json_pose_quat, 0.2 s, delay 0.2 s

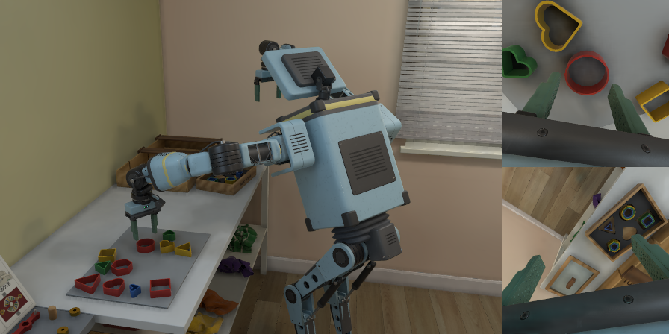R 431 21 411, 0 0 -100, 0 100 0, 110. L 198 746 68, -1 0 -100, -8 100 0, 61. Base. Camera -1164 1330 841, 75 -57 -35, -60 -80 1
{"right": {"position": [0.431, 0.021, 0.411], "rotation": [0.001, 0.000, 1.000, 0.000], "gripper": 0.110}, "left": {"position": [0.198, 0.746, 0.068], "rotation": [0.003, 0.042, -0.999, 0.002], "gripper": 0.061}, "base": [0.000, 0.000, 0.000]}

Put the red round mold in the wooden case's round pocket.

{"right": {"position": [0.431, 0.020, 0.411]}, "left": {"position": [0.197, 0.748, 0.059], "rotation": [0.002, 0.045, -0.999, 0.001]}}
